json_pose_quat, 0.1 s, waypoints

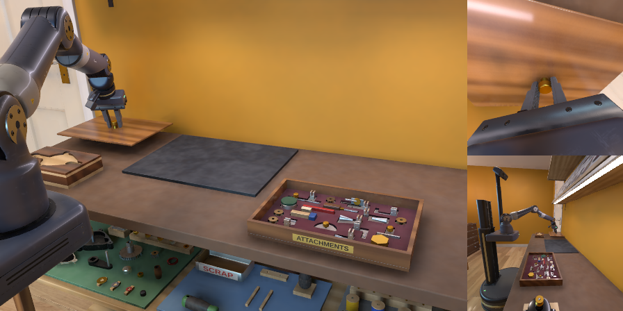R 716 324 68, 31 15 -94, -43 90 0, 25. Base. Camera -374 -692 515, 82 43 -38, 44 -89 -6
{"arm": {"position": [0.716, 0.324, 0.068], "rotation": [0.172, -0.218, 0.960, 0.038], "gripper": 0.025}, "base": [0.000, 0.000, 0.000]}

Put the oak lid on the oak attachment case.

{"arm": {"position": [0.713, 0.312, 0.114], "rotation": [0.173, -0.222, 0.959, 0.039], "gripper": 0.016}}
